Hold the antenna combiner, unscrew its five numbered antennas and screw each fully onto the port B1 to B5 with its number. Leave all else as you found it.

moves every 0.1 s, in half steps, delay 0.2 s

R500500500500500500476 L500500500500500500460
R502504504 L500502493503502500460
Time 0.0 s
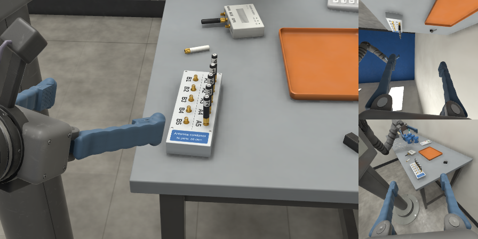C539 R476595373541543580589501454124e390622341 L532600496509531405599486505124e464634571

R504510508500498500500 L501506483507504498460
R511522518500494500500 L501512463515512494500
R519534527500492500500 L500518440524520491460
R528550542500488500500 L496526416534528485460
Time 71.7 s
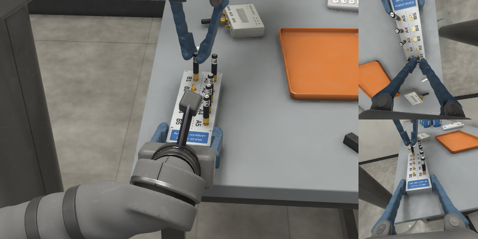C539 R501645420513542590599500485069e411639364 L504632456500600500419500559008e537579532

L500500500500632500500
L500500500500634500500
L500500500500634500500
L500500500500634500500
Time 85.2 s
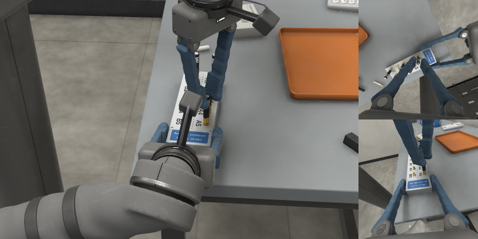C539 R501645420514542590599500485069e411639364 L507632426500600500417500444014e535537499

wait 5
L500502500
hold
hold
hold
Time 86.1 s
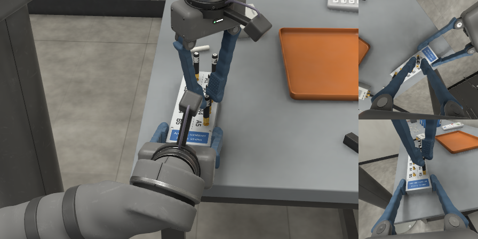C539 R501645420514542590599500485069e411639364 L507632426500600500415500447014e535537499

L500500500500500500487
hold
hold
hold
L500498500500494500500
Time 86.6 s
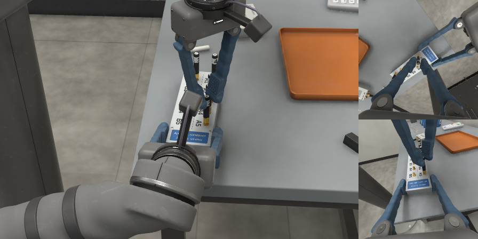C539 R501645420514542590599500485069e411639364 L507632426500600500415500447008e535537499

L500498500500454500500
L500498500500406500500
L500500500500372500500
L500500500500360500500
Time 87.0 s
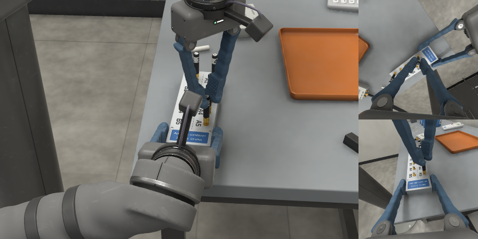C539 R501645420514542590599500485069e411639364 L507632426500600500424500435008e535538499

L500500500500358500500e510530507
L500498500500356500500e508532509
L502498501500356500500
L502498501500356500500
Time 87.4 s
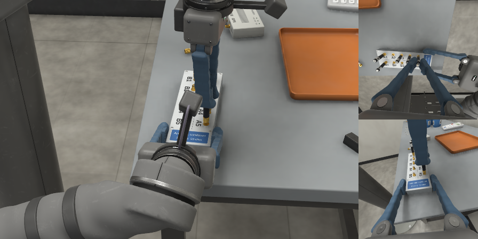C539 R501645420514542590599500485069e411639364 L507632425500600500507500400008e536543500

L500500503500358500500
L499500502500358500500
L499500502500356500500
L499500502500356500500
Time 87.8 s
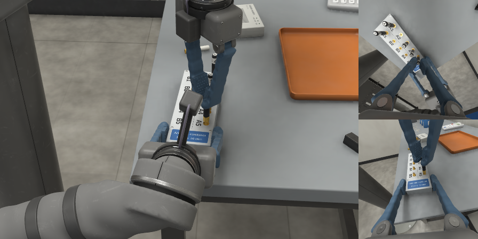C539 R501645421513542590599500485069e411639364 L507632425500600500574500432008e537548501

L499500502500356500500
L500500503500356500500
L499500502499358502500
L499500502500358500500
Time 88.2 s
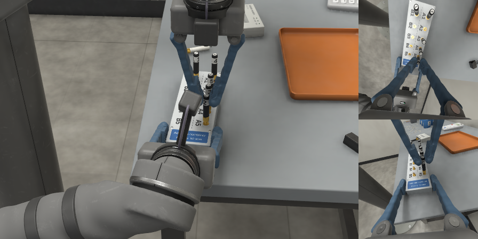C539 R501645421514542590599500485069e411639364 L507632425501600500599499512008e538554502

L499500502500358500500
L499500502500356500500e502550504
L499500502500356500500
L497498500499356502500
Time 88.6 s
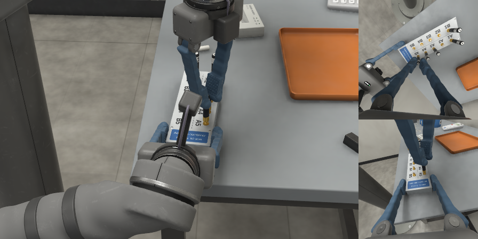C539 R501645421514542590599500485069e411639364 L507632425501600500555500583008e539561502

L497498500499358502500
L497500500499358502500
L497500500500358500500
L497500500502364501500
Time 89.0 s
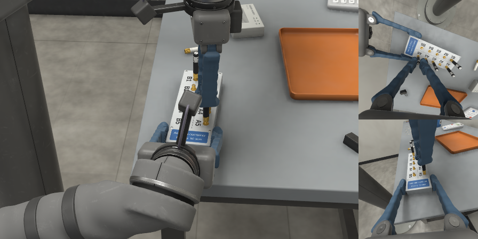C539 R501645420514542590599500485069e411639364 L507632426500600500462500593008e538570503

L498500499502404501500
hold
hold
L498498499500498500500
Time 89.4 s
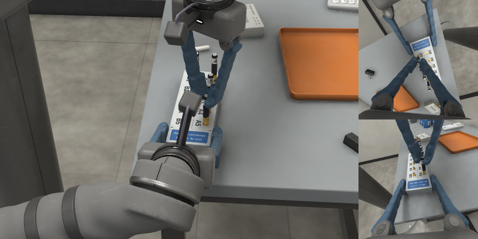C539 R501645420514542590599500485069e411639364 L507632426500600500415500553008e538575503

hold
hold
L498500499500500500510
L500500500500500500505
hold
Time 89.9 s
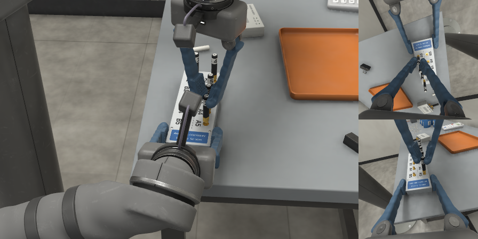C539 R501645420514542590599500485069e411639364 L507632426500600500414500552008e538575503

hold
L500500500499508502500
L500500500499548502500
L500500500500594500500
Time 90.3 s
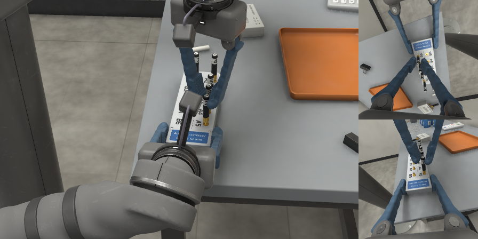C539 R501645420513542590599500485069e411639364 L507632426500600500415500553013e538575503

L500498500500628500500
L500498500500640500500
L500500500500642500500
L500500500500642500500
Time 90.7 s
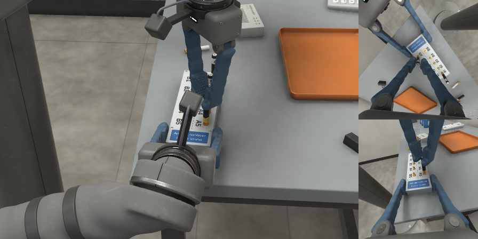C539 R501645420513542590599500485069e411639364 L507632426500600500464500593013e538569503

L500500500500642500500
L500498500500642500500
L500500500499644502500e498464499
L500500500499644502500e498466499
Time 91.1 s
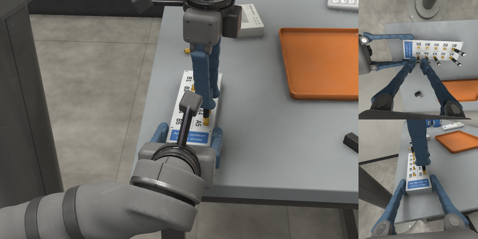C539 R501645420513542590599500485069e411639364 L507632426501600500547499588013e539560502

L500500500500644500500e497466498
L500498500500642500500
L500498500500642500500
L500500500502642501500
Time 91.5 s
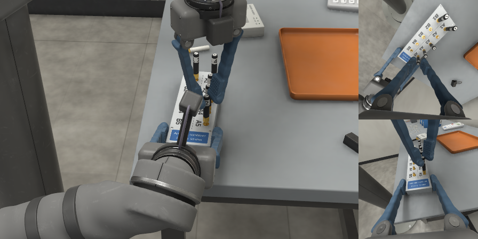C539 R501645420513542590599500485069e411639364 L507632425501600500598500521013e538554502

L500500500500644500500
L500500500500644500500
L500500500499644502500
L500500500502642501500
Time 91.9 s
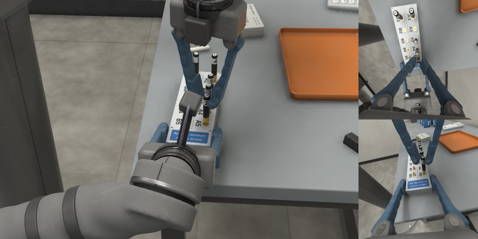C539 R501645420513542590599500485069e411639364 L507632425501600500579500439013e537547501

L500500500502642501500
L500498500500642500500
L500500500500644500500
L500500500500644500500
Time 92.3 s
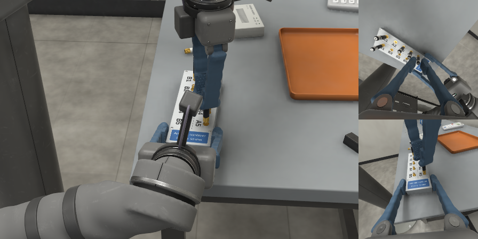C539 R501645420513542590599500485069e411639364 L507632425500600500506500400013e536542499

L500500500500644500500
L500498500500634500500
L500500500500594500500
L500500500502550501500
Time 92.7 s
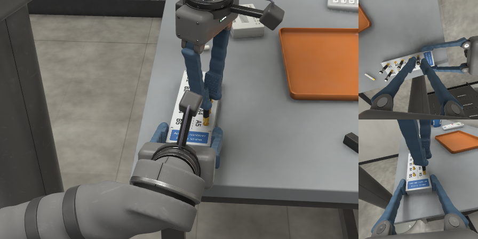C539 R501645420513542590599500485069e411639364 L507632425500600500428500430013e535537498

L500500500
hold
hold
L500500500500498500487
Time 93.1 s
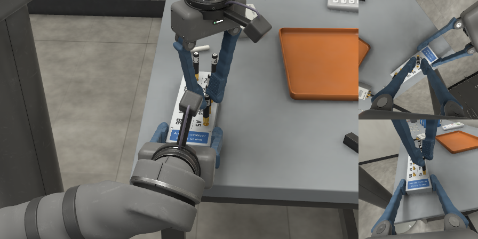C539 R501645420513542590599500485069e411639364 L507632425500600501415500448013e534536498

hold
hold
hold
hold
hold
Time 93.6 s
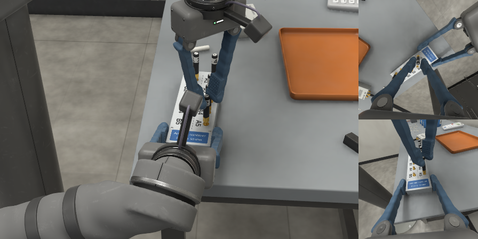C539 R501645420513542590599500485069e411639364 L507632425500600501415500447010e534537498

L500500500500492500500
L500500500500452500500
L500500500500406500500
L500500500500374500500
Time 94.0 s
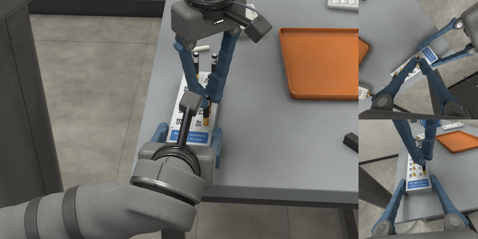C539 R501645420513542590599500485069e411639364 L507632425500600500420500441008e535537498

L500500500500362500500e508528509
L500500500500358500500e508530509
L500500500500356500500e508532509
L500500500500356500500e507530508
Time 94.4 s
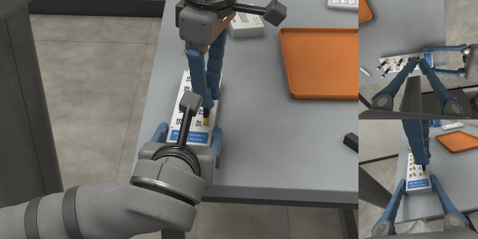C539 R501645420513542590599500485069e411639364 L507632425500600500485500401008e536541499

L500500500500356500500e507530508
L500500500500356500500e507530508
L500500500500356500500e507532508
L500500500500358500500e505534506
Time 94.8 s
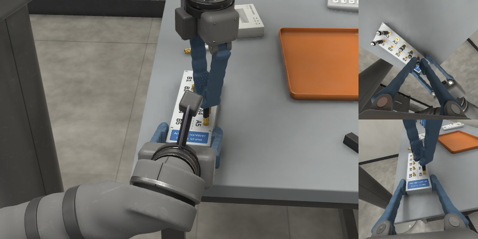C539 R501645420513542590599500485069e411639364 L507632425500600500566500425008e537546500

L500500500500358500500e505536506
L500500500500358500500
L500500500500356500500
L500500500500356500500
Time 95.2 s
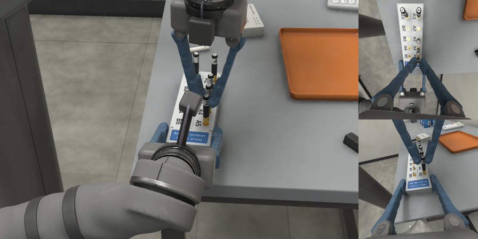C539 R501645420513542590599500485069e411639364 L507632425500600500600500490008e538552501

L500500500500356500500
L500500500500358500500
L500500500500358500500
L500500500500356500500
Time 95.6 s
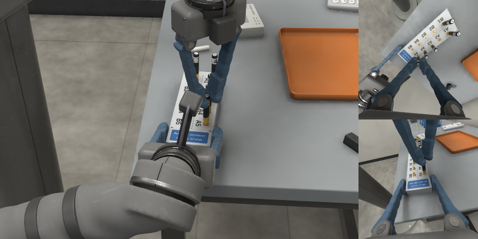C539 R501645420513542590599500485069e411639364 L507632425500600500572500570008e539559502

L500500500500356500500
L500500500500356500500
L500500500500358500500
L500500500500358500500e494554501
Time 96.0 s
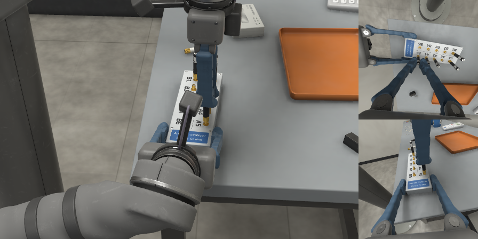C539 R501645420513542590599500485069e411639364 L507632425500600500493500600008e539566503

L500500500500366500500
L500500500500404500500
L500500500500450500500
hold
